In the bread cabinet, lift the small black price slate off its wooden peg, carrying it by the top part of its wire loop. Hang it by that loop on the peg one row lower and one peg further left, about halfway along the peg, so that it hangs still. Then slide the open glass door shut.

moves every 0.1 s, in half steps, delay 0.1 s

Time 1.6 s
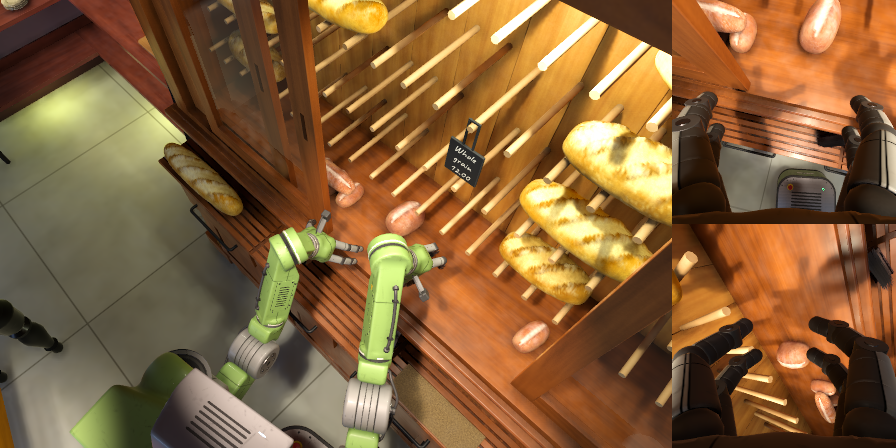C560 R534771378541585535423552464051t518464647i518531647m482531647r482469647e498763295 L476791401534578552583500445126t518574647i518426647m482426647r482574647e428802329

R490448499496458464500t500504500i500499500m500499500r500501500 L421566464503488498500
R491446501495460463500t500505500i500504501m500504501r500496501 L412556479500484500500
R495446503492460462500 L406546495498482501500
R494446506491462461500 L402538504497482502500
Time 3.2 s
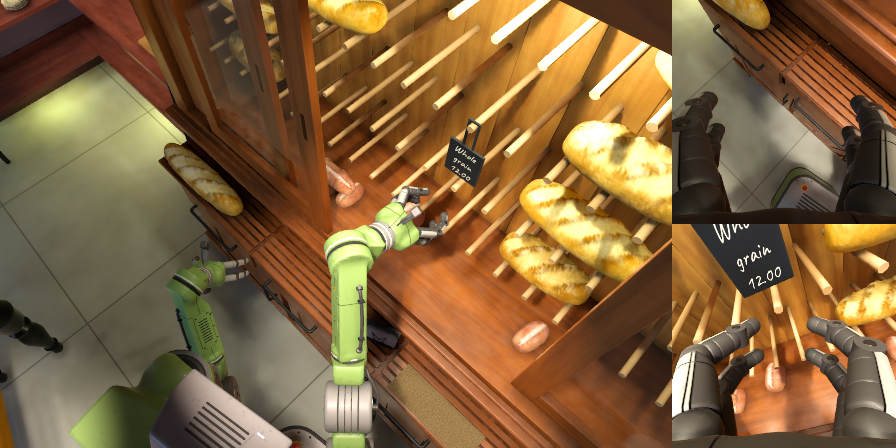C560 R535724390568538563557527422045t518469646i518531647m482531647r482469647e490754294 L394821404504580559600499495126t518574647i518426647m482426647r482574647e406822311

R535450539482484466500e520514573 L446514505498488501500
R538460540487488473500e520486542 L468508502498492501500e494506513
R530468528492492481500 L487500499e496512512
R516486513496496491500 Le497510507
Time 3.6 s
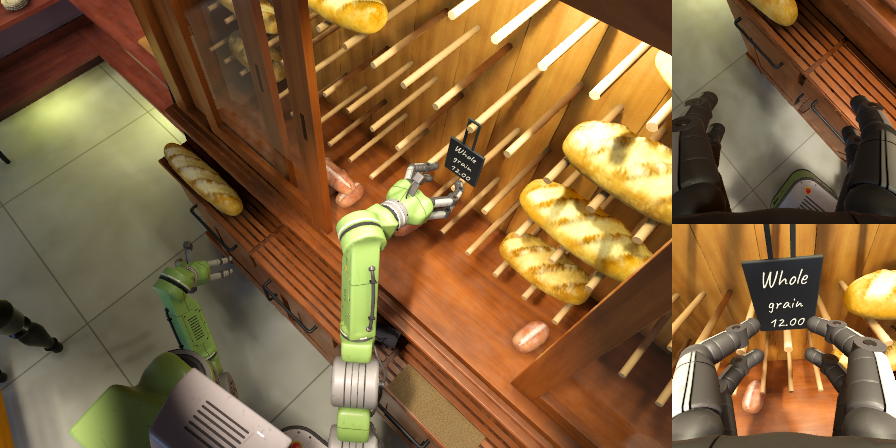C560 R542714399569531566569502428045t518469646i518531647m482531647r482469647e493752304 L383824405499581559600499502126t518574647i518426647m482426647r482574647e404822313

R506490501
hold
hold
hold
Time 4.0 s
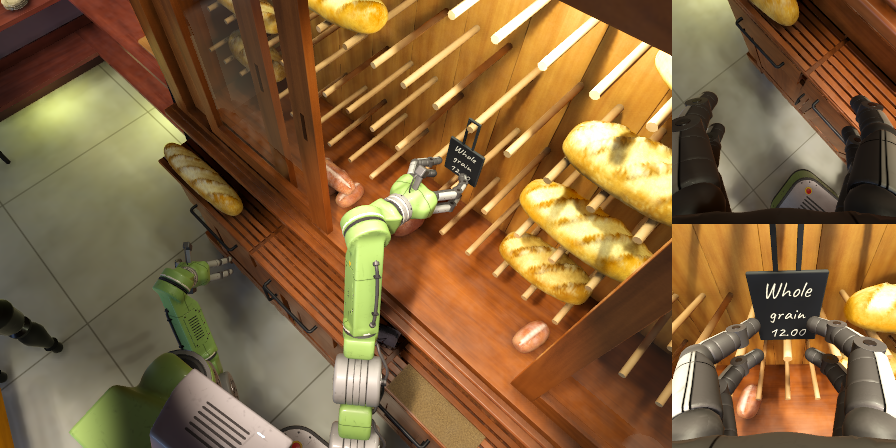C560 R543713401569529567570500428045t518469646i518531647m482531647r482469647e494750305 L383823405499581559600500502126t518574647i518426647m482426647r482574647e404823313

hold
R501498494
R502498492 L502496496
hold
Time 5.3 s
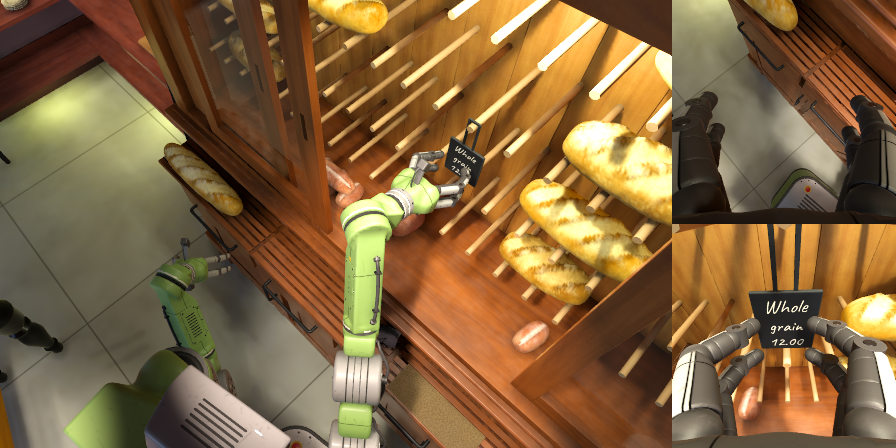C560 R543706400569529567570500428045t518469646i518531647m482531647r482469647e495745305 L383817405499581559600500503126t518574647i518426647m482426647r482574647e404818314

R499452496e501452502 L501450497e499452503
R501454497e501454502 L501452497e501454502
R502456496e501456502 L501454497e500456500
R501454494e501456502 L501454497e500456500
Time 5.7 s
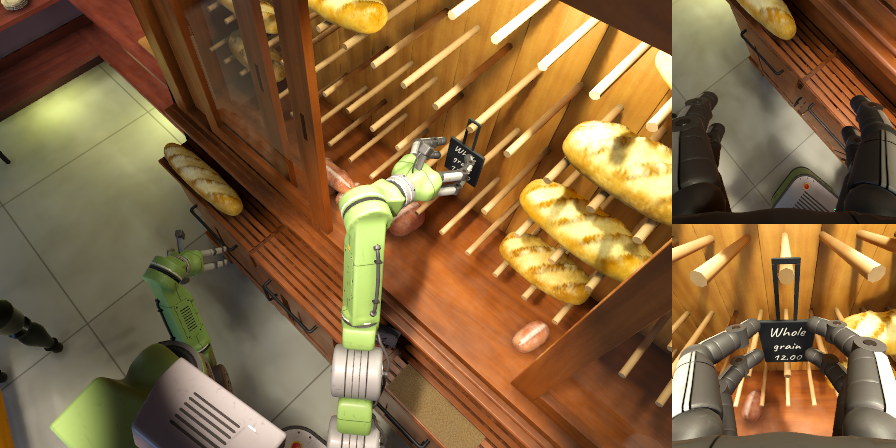C560 R543695400569529567570500428045t518469646i518531647m482531647r482469647e495734305 L383806405499581559600500503126t518574647i518426647m482426647r482574647e404808314

R501456494e500458500 L501456497e500456500
R499454496e500456500 L501456497e500456500
R499454496e501454502 L499452496e499456503
R499456496e501456502 L499454496e501458502
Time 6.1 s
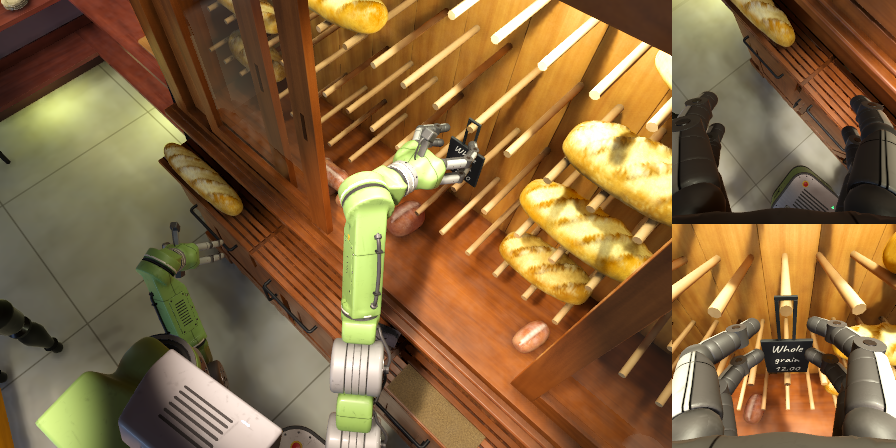C560 R543684400569529567570500428045t518469646i518531647m482531647r482469647e495722305 L384795405499581559600500502126t518574647i518426647m482426647r482574647e404796314

R501458494e501458502 L501456497e500458500
R502458496e501460502 L501460497e500460500
R502466496e500466500 L501466497e501464497
R501480494e500480500 L501478497e502474496
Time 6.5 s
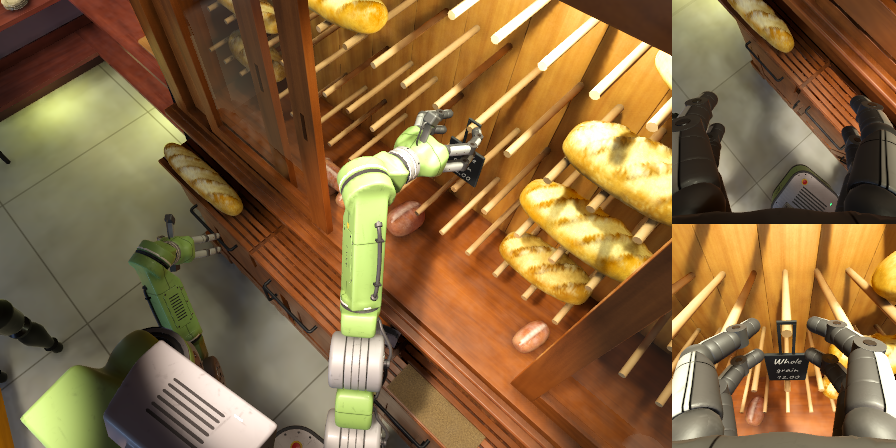C560 R543677400569529567570500428045t518469646i518531647m482531647r482469647e495715305 L383787405499581559600500502126t518574647i518426647m482426647r482574647e404789314

R499492496
hold
hold
hold
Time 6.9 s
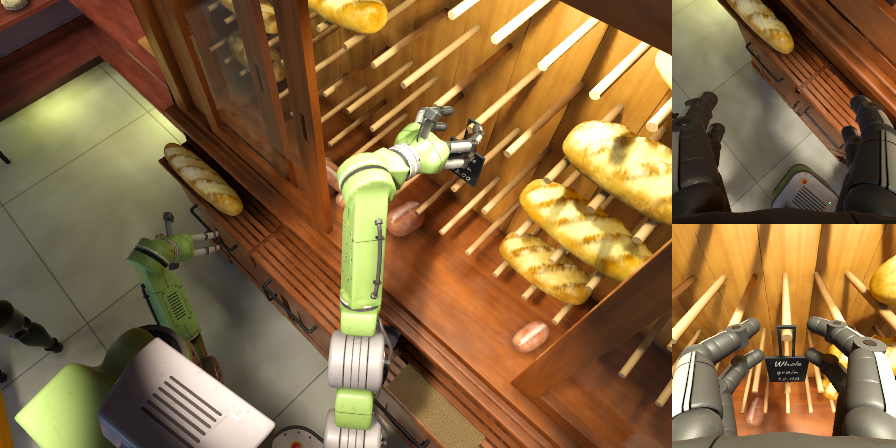C560 R543675400569529567570500428045t518469646i518531647m482531647r482469647e495713305 L383786405499581559600500502126t518574647i518426647m482426647r482574647e404786313

hold
R514500503
R526504514
R538510525
R544510531
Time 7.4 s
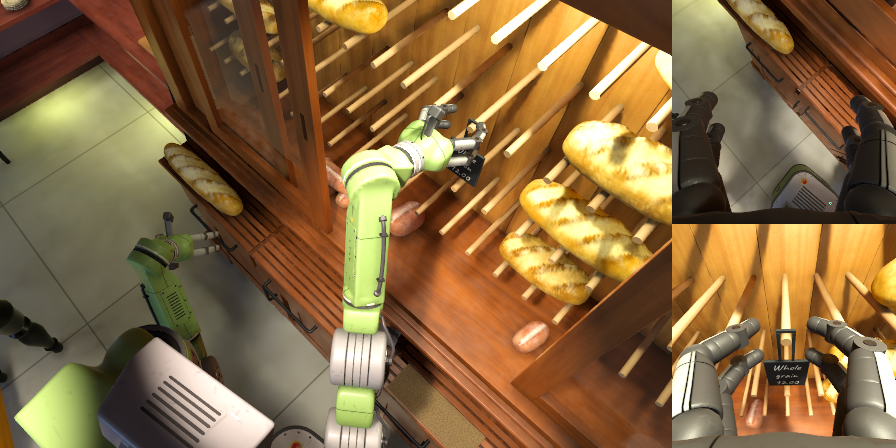C560 R546676403569529567570500428045t518469646i518531647m482531647r482469647e497712307 L383786405499581559600500502126t518574647i518426647m482426647r482574647e404786313

R535508525e519496521
R520502513e512504518
R507498503
L498498494
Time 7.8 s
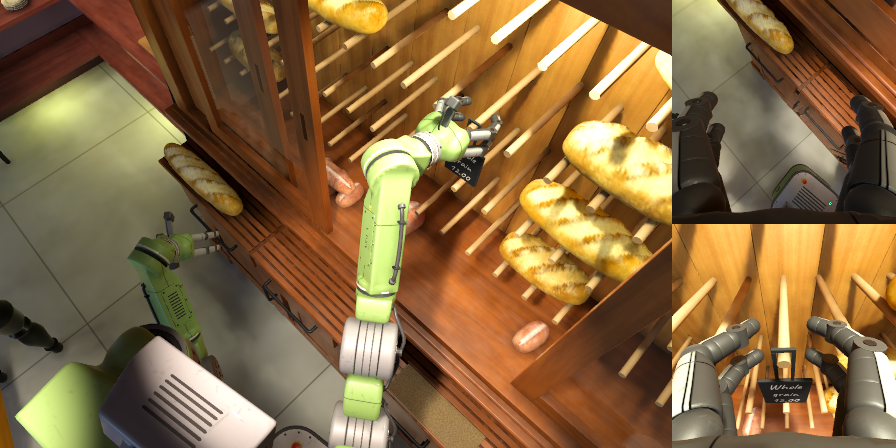C560 R553678409569530566570500428045t518469646i518531647m482531647r482469647e500711310 L384786405499581559600500502126t518574647i518426647m482426647r482574647e404786313

R498496494
hold
Rt500502500i500497500m500497500r500503500
R502500496t500508500i500491500m500491500r500509500
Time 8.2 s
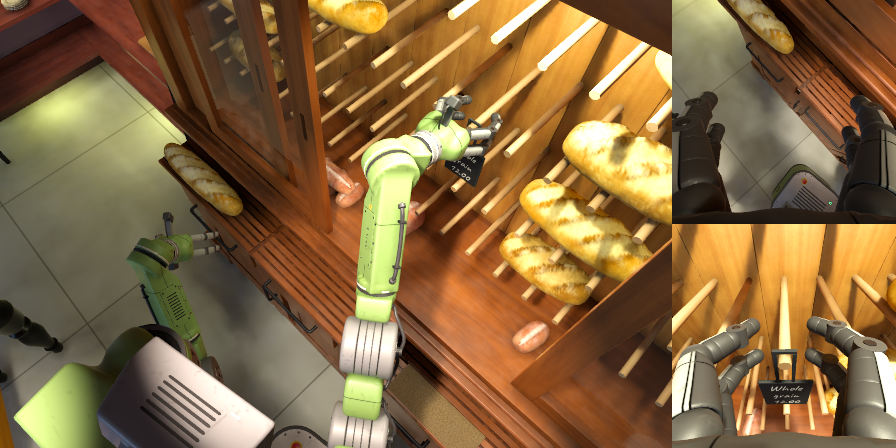C560 R553678409569529567570500428045t518469646i518531647m482531647r482469647e500711310 L383786405499581559600500502126t518574647i518426647m482426647r482574647e404786313

Rt500512500i500488500m500488500r500512500
Rt500504499i500493498m500493498r500507498
Rt500514495i500479492m500479492r500521492
Rt500503500i500497500m500499500r500501500
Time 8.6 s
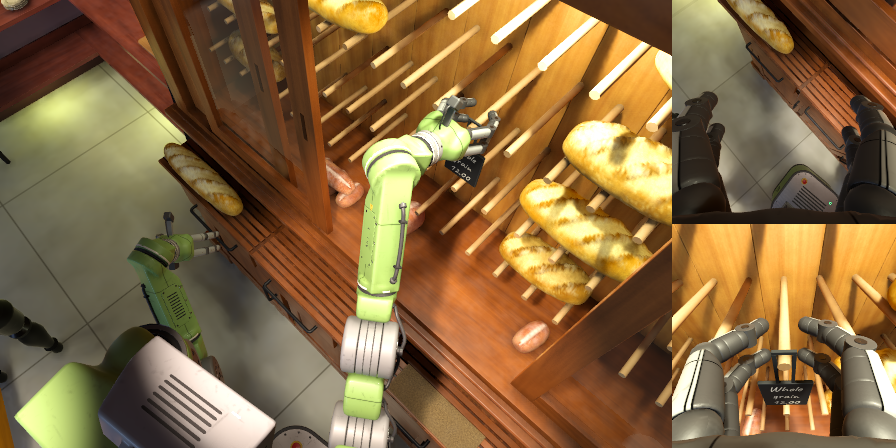C560 R553678409569529567570500428026t518479646i518521647m482521647r482479647e500712310 L384786405499581559600500502126t518574647i518426647m482426647r482574647e404786313

Rt500509498i500488497m500486496r500514496
Rt500515494i500480491m500471487r500529487
R501496494t500521489i500470483m500463480r500537480
R499490496t500493504i500511505m500499501r500501501
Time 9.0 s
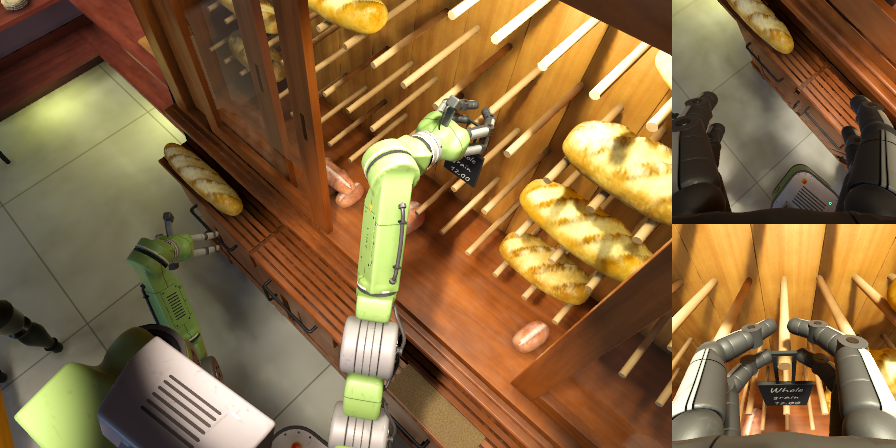C560 R553678409569529567570500428002t518489643i518507642m482519646r482481646e500712310 L383786405499581559600500502126t518574647i518426647m482426647r482574647e404786313

R497486492i500516507
R485484481t500489504i500516506
R472486468t500495501
R459496460m500497500r500503500
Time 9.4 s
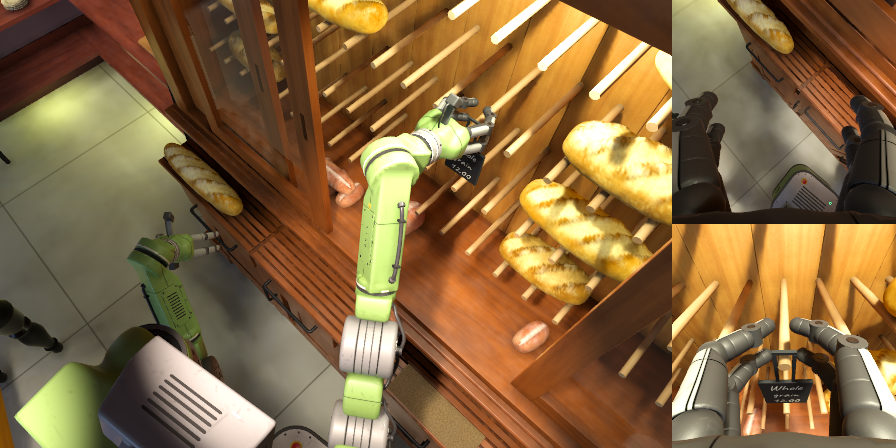C560 R551676408568529567570500428017t518483647i518516646m482521647r482479647e499710310 L384786405499581559600500502126t518574647i518426647m482426647r482574647e404786313

R454516463i500501500
R457548485500496500500m500496499r500504499
R463576510500494500500
R469590525500492500500m500495498r500505498
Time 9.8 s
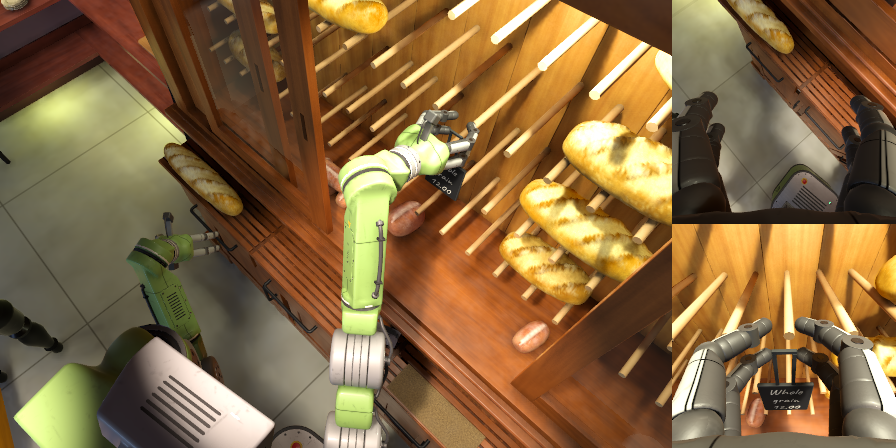C560 R542680402568529568571500429021t518481646i518519646m482521648r482479648e495718307 L383786405499581559600499503126t518574647i518426647m482426647r482574647e404786313

R473592528500492500500
R472592526498492501500m500495498r500505498
R469590525498492501500m500494498r500506498
R469588523500492500500
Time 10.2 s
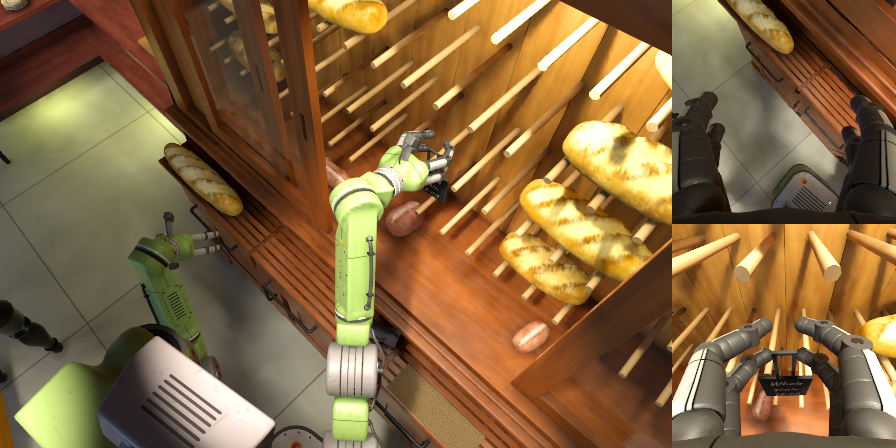C560 R535700408563529572575500434021t518481646i518519646m482520647r482480647e492733306 L384786405499581559600500502126t518574647i518426647m482426647r482574647e404786313

R474586522502492499500
R489574524
R504560524500496500500m500493498r500507498
R512538518
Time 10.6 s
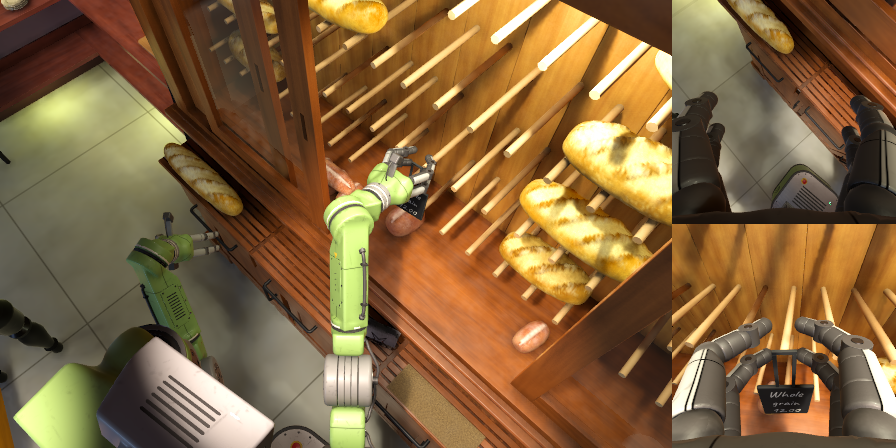C560 R530718414560529575578500438021t518481646i518519646m482520647r482480647e490745304 L383786405499581559600499502126t518574647i518426647m482426647r482574647e404786313

R514524510
R508508502m500492498r500508498
R502500496
hold
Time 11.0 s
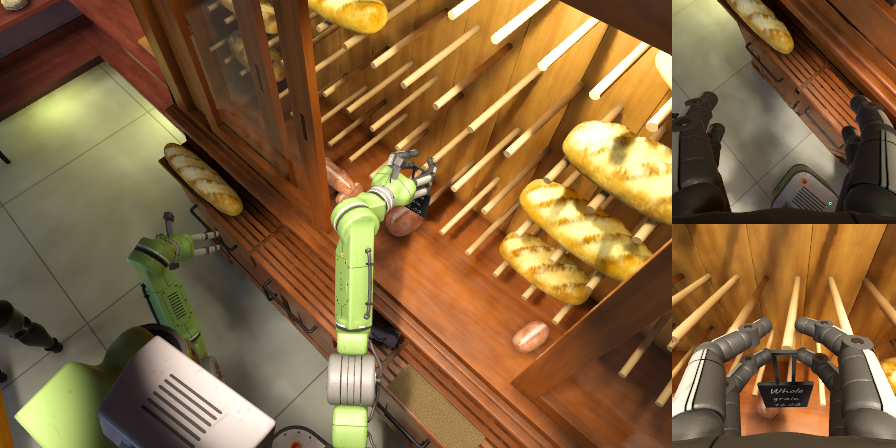C560 R532725418559529575579500439021t518481646i518519646m482520647r482480647e492747305 L384786405499581559600500502126t518574647i518426647m482426647r482574647e404786313

hold
Rm500491497r500509497
hold
hold
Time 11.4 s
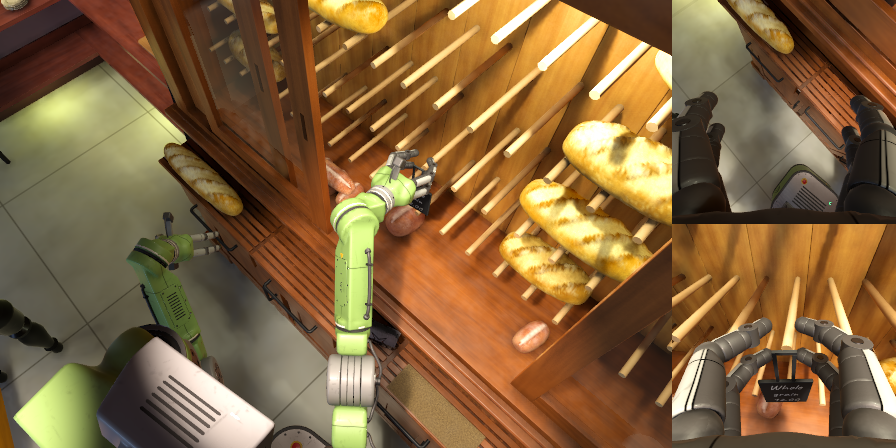C560 R532725418559529576579500439021t518481646i518519646m482520647r482480647e492747305 L383786405499581559600500502126t518574647i518426647m482426647r482574647e404786313

hold
Rm500490497r500510497
hold
hold
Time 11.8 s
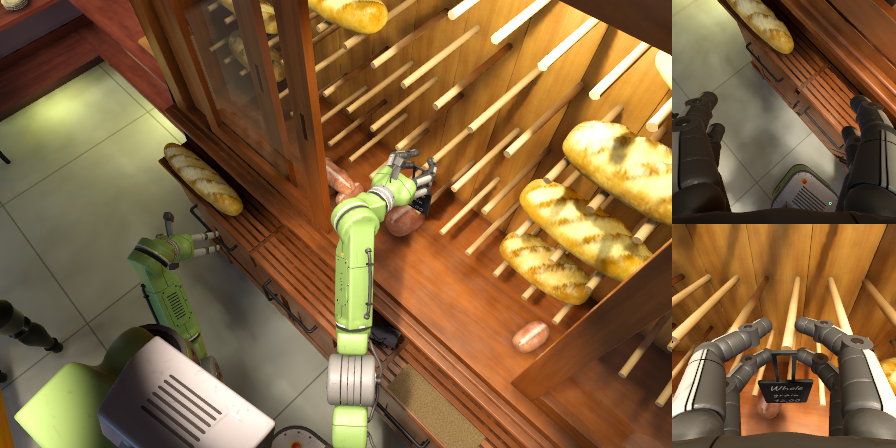C560 R532725418559529576579500439021t518481646i518519646m482520647r482480647e492747305 L384786405499581559600500502126t518574647i518426647m482426647r482574647e404786313

hold
hold
R507498503m500489496r500511496
R514496510
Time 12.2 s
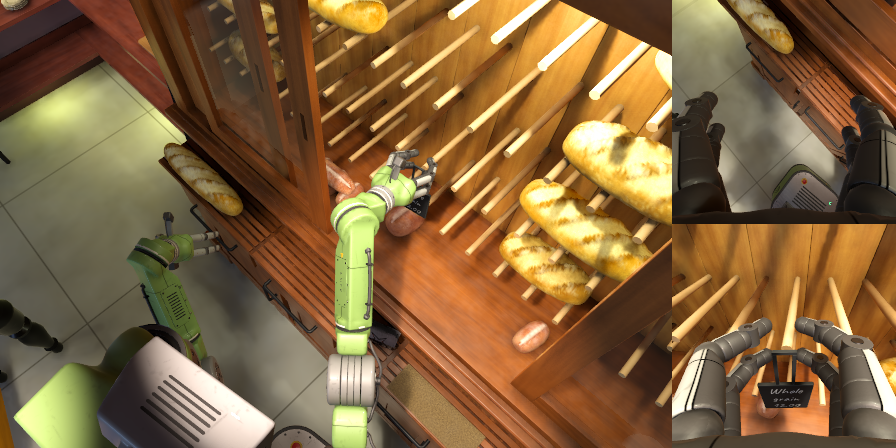C560 R532725418559529576579500439021t518481646i518519646m482520647r482480647e492747305 L383786405499581559600500502126t518574647i518426647m482426647r482574647e404786313

R525496520
R536500529
R547500539m500488496r500512496
R554500546
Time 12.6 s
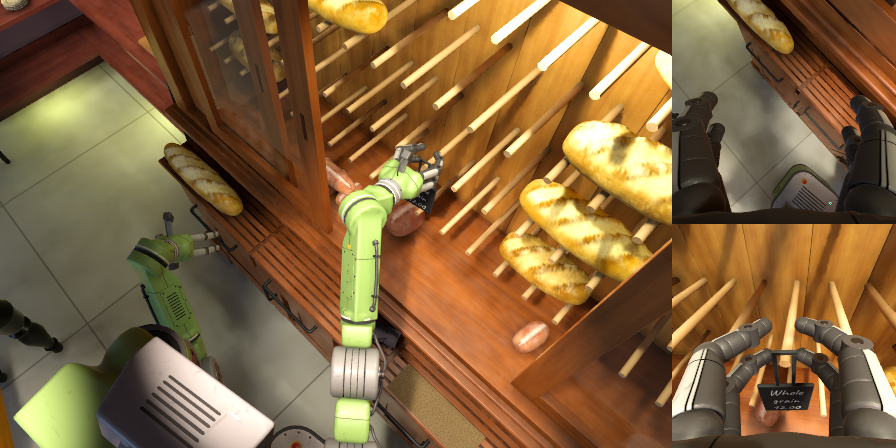C560 R537725423559529575579500438021t518481646i518519646m482520647r482480647e494744308 L383786405499581559600500502126t518574647i518426647m482426647r482574647e404786313

R557500551
R557500551
R552502547
R546508537m500487496
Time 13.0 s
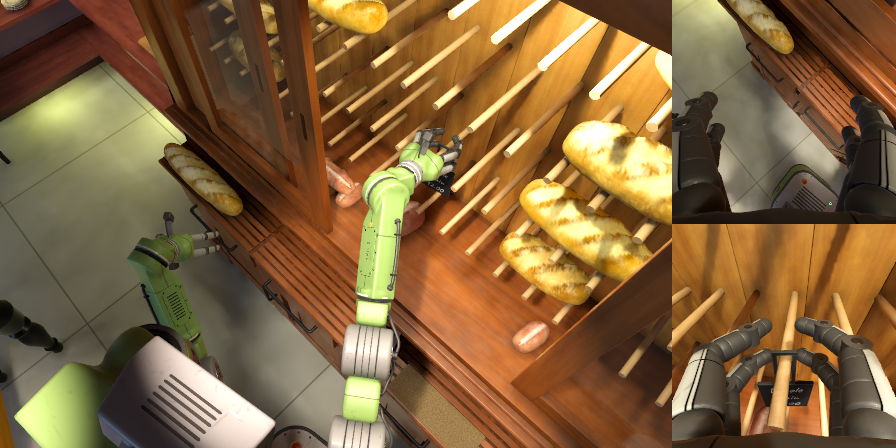C560 R549725435559529575579500438021t518481646i518519646m482520647r482480647e500735316 L384786405499581559600500502126t518574647i518426647m482426647r482574647e404786313

R527512518r500513496
R508512502
R499508496
hold
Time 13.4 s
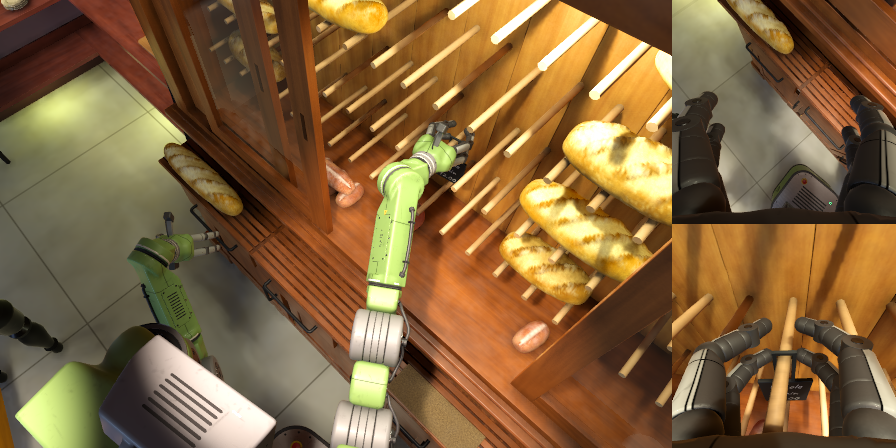C560 R556728441559529575579500438021t518481646i518519646m482520647r482480647e504730320 L384786405499581559600500502126t518574647i518426647m482426647r482574647e404786313

hold
Rm500486496r500514496
hold
hold
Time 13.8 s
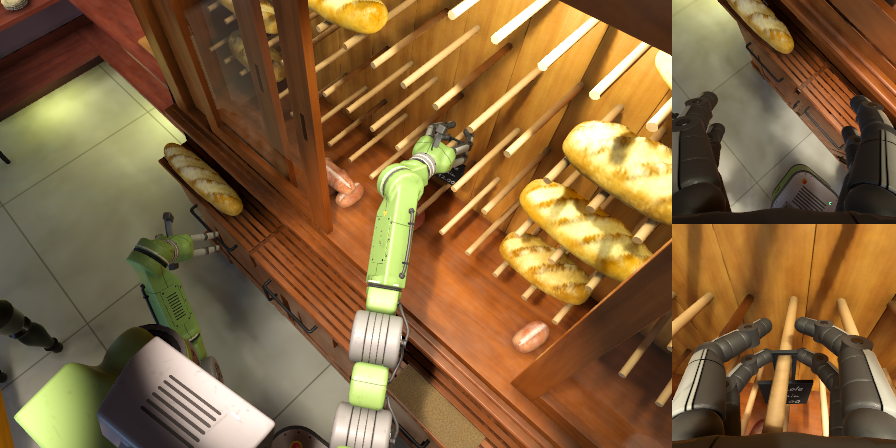C560 R555728441559529576579500439021t518481646i518519646m482520647r482481647e504730320 L383786405499581559600500502126t518574647i518426647m482426647r482574647e404786313

hold
Rm500485495r500514495
hold
hold
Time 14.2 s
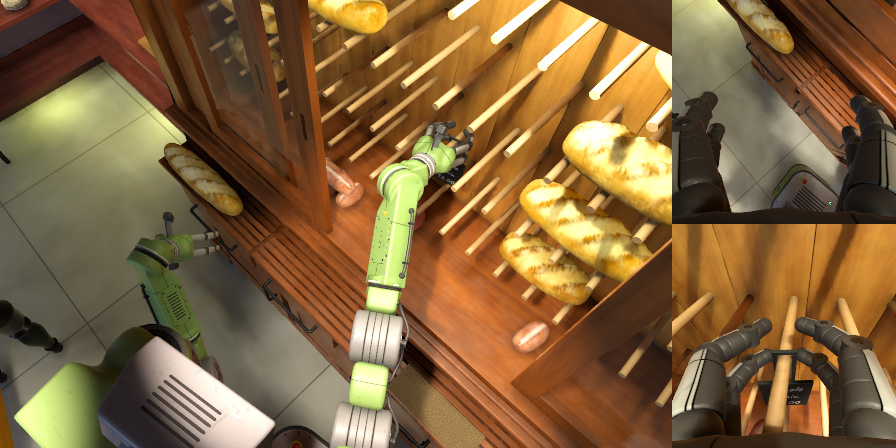C560 R555728441559529576579500439021t518481646i518519646m482520647r482481647e504730320 L383786405499581559600500502126t518574647i518426647m482426647r482574647e404786313

hold
hold
Rm500484494r500515495
hold
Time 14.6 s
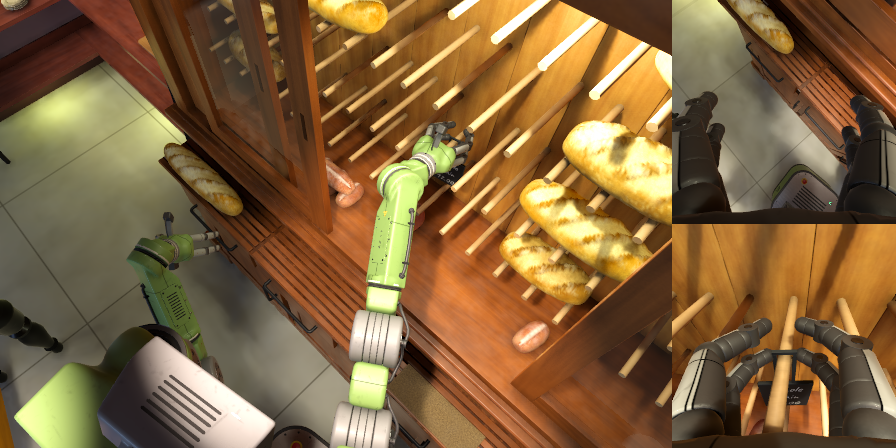C560 R555728441559529576579500439021t518481646i518519646m482520647r482481647e504730320 L383786405499581559600500502126t518574647i518426647m482426647r482574647e404786313

hold
R499498496t500494500i500506500m500491495r500508495
R499496496t500489500i500512500m500498496r500501496
R499494496t500484500i500516500m500506497r500493497
R497492492t500482500i500518500m500515499r500485499
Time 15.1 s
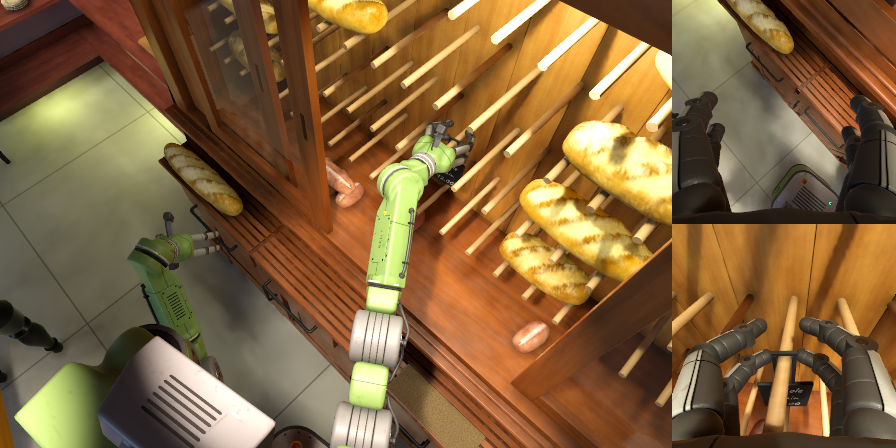C560 R555728441559529575579500439035t518474646i518525647m482520645r482479645e504730320 L383786405499581559600500502126t518574647i518426647m482426647r482574647e404786313

R491490487t500482500i500519500m500524500r500476500
R483488478t500482500i500520500m500528502r500473502
R471482464t500482500i500520500m500526502r500474502
R457478449t500482500i500519500m500523501r500477501
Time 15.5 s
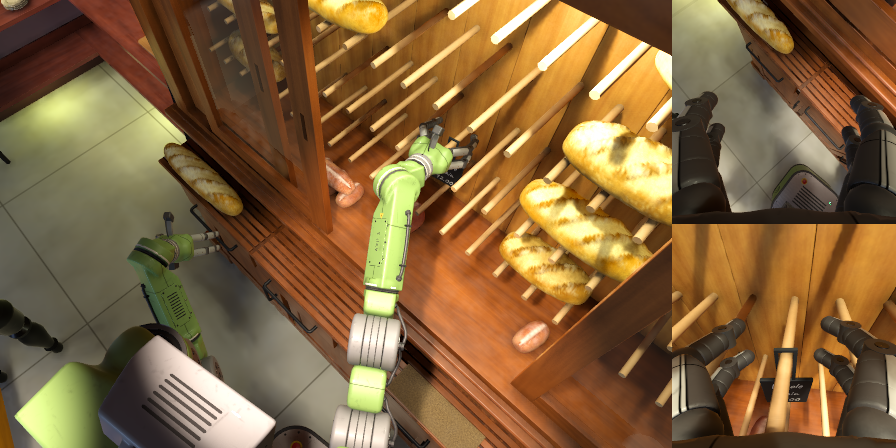C560 R552726438559529576579500439080t518452647i518548647m482545646r482455646e503731318 L383786405499581559600500502126t518574647i518426647m482426647r482574647e404786313

R442480438t500486500i500514500m500516501r500484501
R430484431r500491500
R423486431m500504500
R420486433503500498500
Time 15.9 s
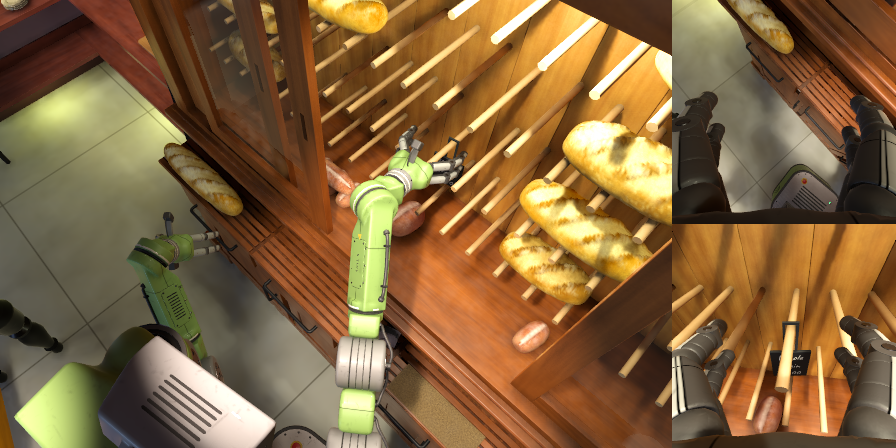C560 R539722425558529576579500439112t518435647i518564647m482565647r482435647e496740311 L383786405499581559600500503126t518574647i518426647m482426647r482574647e404786313

R415488443508500494500
R410490454512498492500
R405490462512496490500
R403490468514496488500
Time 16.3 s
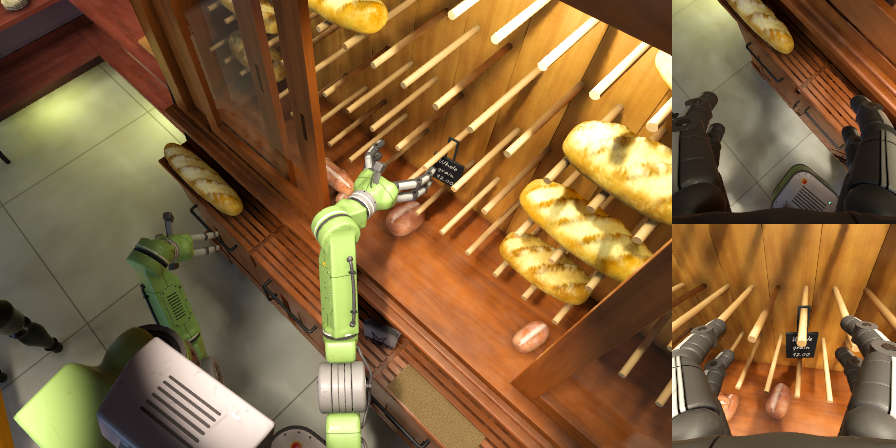C560 R517720413558519579581500441113t518435647i518564647m482565647r482435647e485752300 L383786405499581559600500503126t518574647i518426647m482426647r482574647e404786313

R400490475517496489500
R400490479517496489500
R402492497513494491500
R405492519510492493500
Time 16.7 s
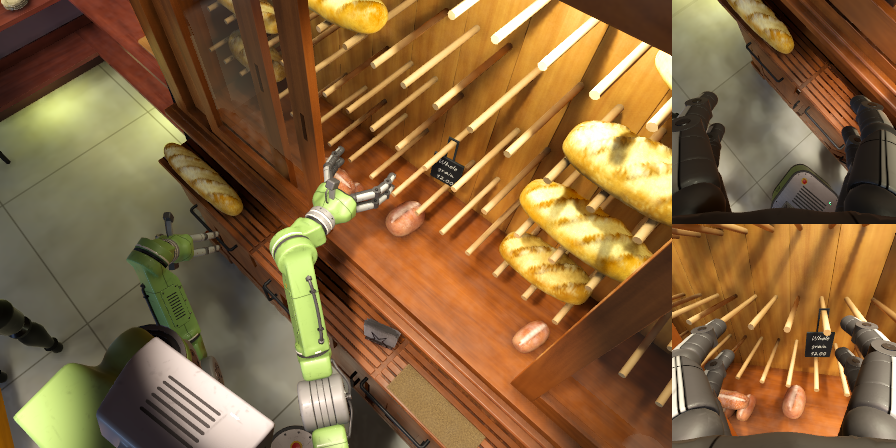C560 R495717410556506583583500444113t518435647i518564647m482565647r482435647e475757296 L383786405499581559600500503126t518574647i518426647m482426647r482574647e404786313

R413496543506490494500
R421498559503490498500
R426498566502488499500
R429498566500488500500
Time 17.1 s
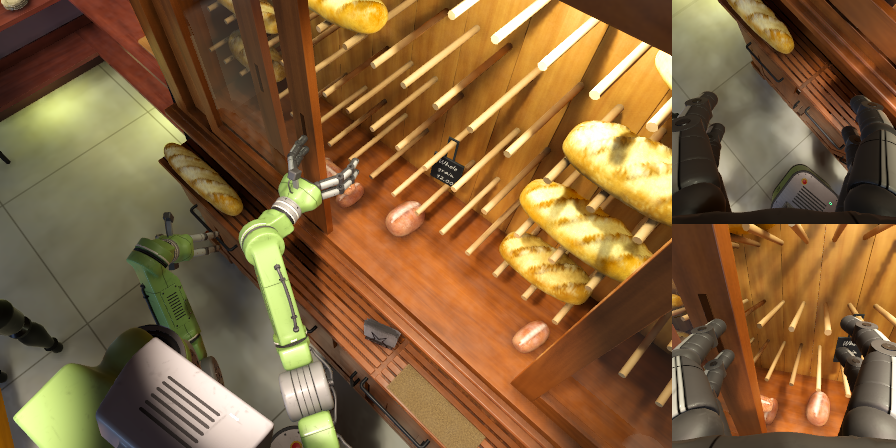C560 R479717421551502586586500449113t518435647i518564647m482565647r482435647e469753301 L383786405499581559600500503126t518574647i518426647m482426647r482574647e404786313

R439498567500488500500
R454498564500490500500
R488498554
R519498540501496502500
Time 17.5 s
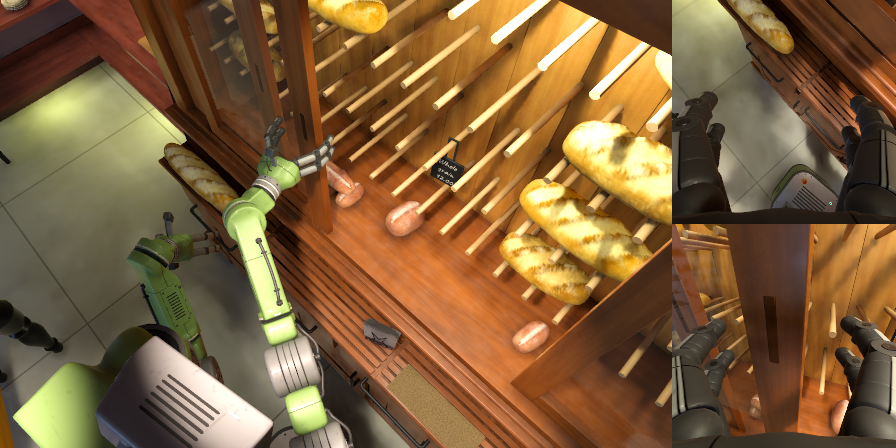C560 R467717437545502589589500455113t518435647i518564647m482565647r482435647e463741312 L383786405499581559600500503126t518574647i518426647m482426647r482574647e404786313

R529498526
R524498515500498500500
hold
R503498498
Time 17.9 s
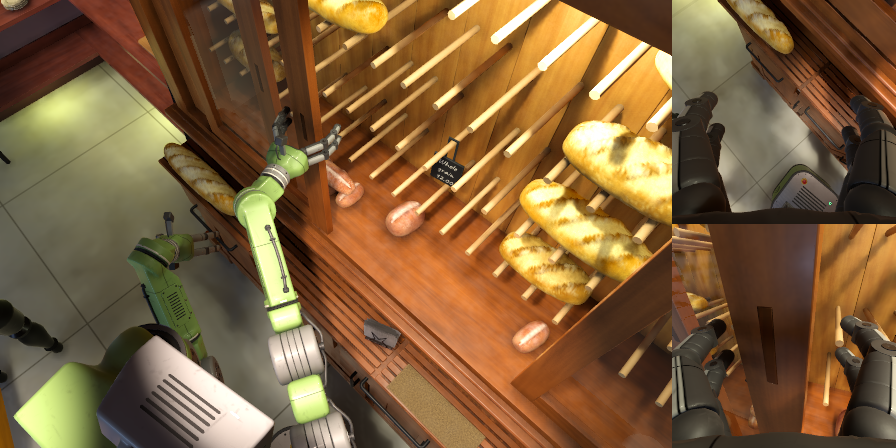C560 R472717442544502590590500456113t518435647i518564647m482565647r482435647e465738315 L384786405499581559600500502126t518574647i518426647m482426647r482574647e404786313

hold
R499498496
hold
hold
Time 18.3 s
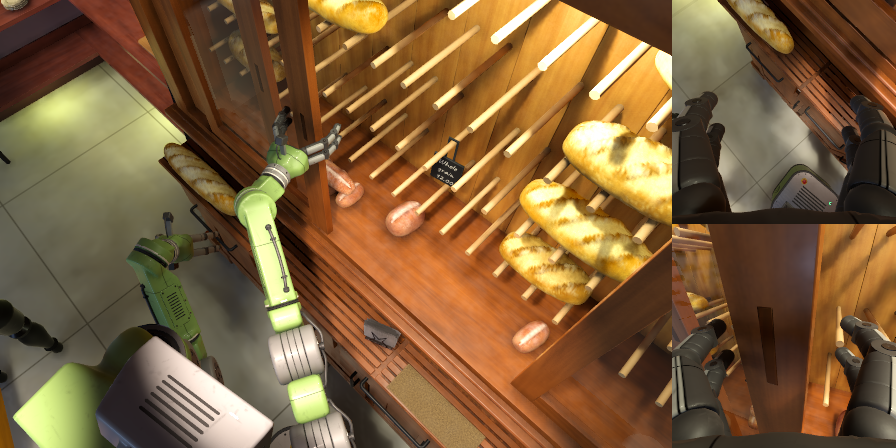C560 R471717442544502590590500456113t518435647i518564647m482565647r482435647e466738315 L383786405499581559600499502126t518574647i518426647m482426647r482574647e404786313

R508498494
R516498492
R521498484
R524498475
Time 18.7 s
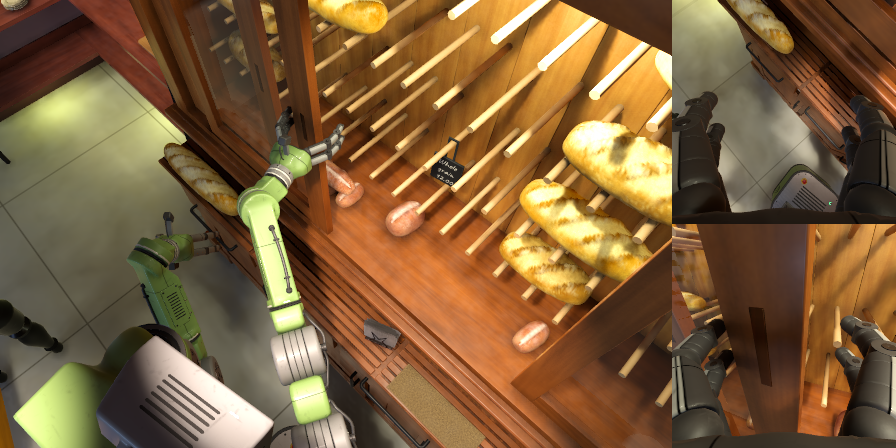C560 R473717442544502590590500456114t518434647i518564647m482565647r482435647e466739315 L383786405499581559600500502126t518574647i518426647m482426647r482574647e404786313

R535498462
R548498449t500505501r500505501
R568496432500504500500t500511503r500510503
R581496423500510500500t500511503r500510503
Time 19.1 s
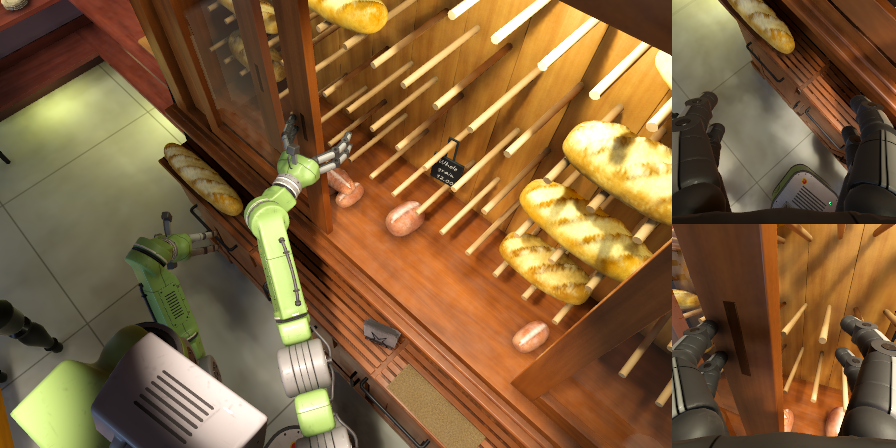C560 R479717434543502590590499457119t518429645i518564647m482565647r482430645e470746310 L382786405499581559600499503126t518574647i518426647m482426647r482574647e404786313

R581500420501512502500t500510502r500509502 L505496497
R576502423500514500500t500508503i500496501m500496501r500510503
R573502426500516500500t500509502i500489502m500488502r500513503 L499502503
R568500422500514500500t500497500i500501500m500501500r500497500
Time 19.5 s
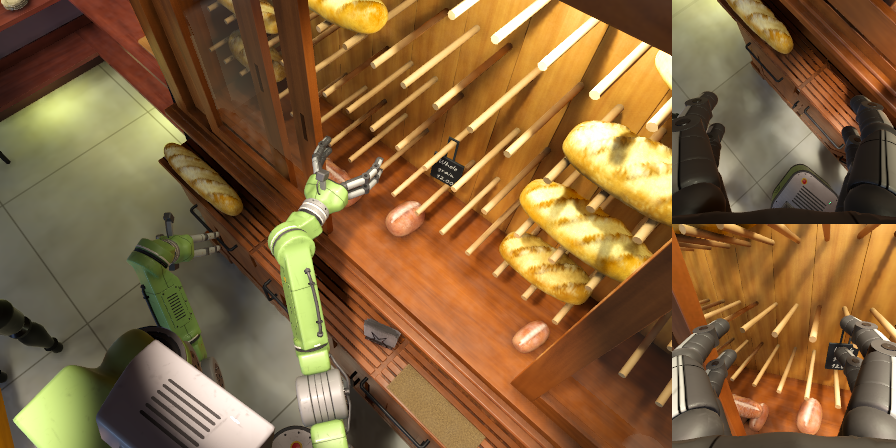C560 R498717415551502586586500449106t518439648i518561648m482561648r482440648e478757297 L384786405499581559600500502126t518574647i518426647m482426647r482574647e404786313

R566498415500514500500t500496499i500504499r500495499
R567496413500514500500 L498496494
R570496410500514500500m500503499
R573498414500514500500
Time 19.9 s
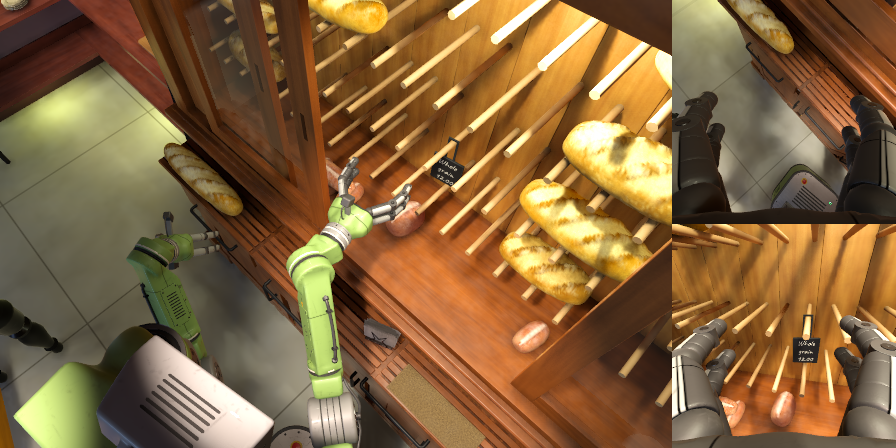C560 R510717400557502582582500443113t518435647i518564647m482565647r482436647e482762289 L383786405499581559600499503126t518574647i518426647m482426647r482574647e404786313

R572500417500514500500 L502498496
R571500419500512500500
R570500418500512500500e520524461 Le500498500
R569498416500514500500
